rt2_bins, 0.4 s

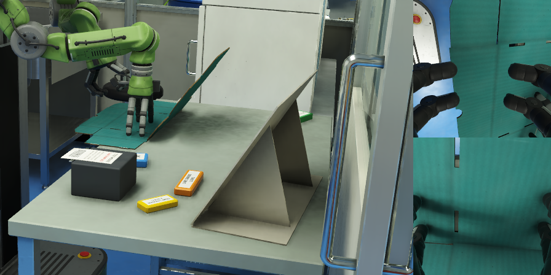R 396 -86 815, 0 0 -100, -12 99 0, 126, tips 19 -73 147, 18 73 147, -18 74 147, -18 -74 146. L 249 92 856, 38 0 -93, 93 -2 38, 48, tips 18 32 131, 18 -32 130, -18 -32 130, -18 32 130. Base. Camera 933 -1877 1342, -18 94 -29, 98 20 6

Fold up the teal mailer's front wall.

0 129 128 128 128 128 128 22 127 128 128 128 128 128 128 128 128 128 128 128 128 104 81 128 118 128 158 128 128 128 128 128 128 128 128 128 128 128 128 128 128 128
